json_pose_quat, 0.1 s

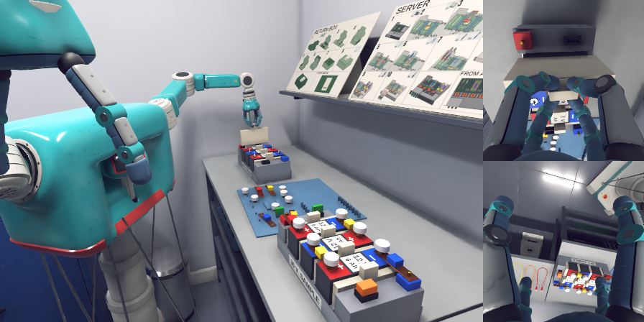R 388 -418 1275, -1 0 -100, 0 100 0, 126, tips 0 -73 123, 72 0 123, 0 72 123, -72 0 123. L 273 721 1068, 9 6 -99, 24 97 8, 17, tips 0 14 122, 15 0 122, 0 -16 122, -16 0 122. Base. Camera 587 -578 1341, -27 91 -32, 96 27 -7
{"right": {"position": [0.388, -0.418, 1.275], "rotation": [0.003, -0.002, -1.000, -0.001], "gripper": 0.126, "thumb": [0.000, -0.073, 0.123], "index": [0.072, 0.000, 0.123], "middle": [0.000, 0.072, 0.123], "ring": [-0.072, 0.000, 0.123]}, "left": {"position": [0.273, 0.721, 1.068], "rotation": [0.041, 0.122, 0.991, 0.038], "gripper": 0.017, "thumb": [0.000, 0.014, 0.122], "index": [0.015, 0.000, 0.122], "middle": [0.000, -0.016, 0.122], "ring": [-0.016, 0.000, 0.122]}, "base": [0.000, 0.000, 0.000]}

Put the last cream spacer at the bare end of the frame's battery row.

{"right": {"position": [0.387, -0.418, 1.275]}, "left": {"position": [0.271, 0.721, 1.064], "rotation": [0.062, 0.121, 0.990, 0.045], "gripper": 0.002, "thumb": [0.000, -0.005, 0.109], "index": [-0.012, 0.000, 0.103], "middle": [0.000, 0.012, 0.103], "ring": [0.012, 0.000, 0.102]}}
